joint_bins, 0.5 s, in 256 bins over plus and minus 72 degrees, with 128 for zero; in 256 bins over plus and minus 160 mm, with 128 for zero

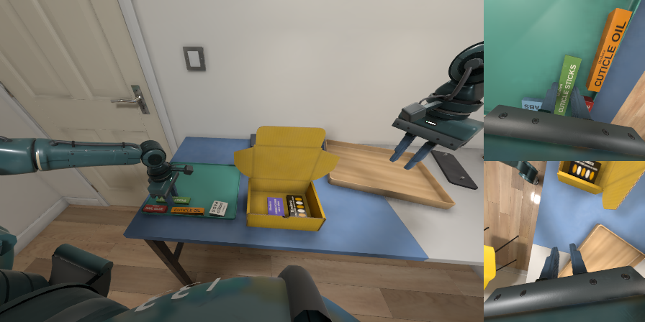R joints 103 46 -89 84 -82 101 -94, 515 -269 248, 0 0 -100, 73 68 0, 22. L joints 100 73 -123 110 84 -66 140, 386 369 17, 0 0 -100, -98 -22 0, 25. Torso joints 365. Base. Head 17 40. Camera 111 24 502, 73 22 -64, 28 -96 0

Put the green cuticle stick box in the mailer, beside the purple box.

128 128 128 128 128 128 128 50 137 127 137 137 135 112 127 50 128 128 128 128 128 128
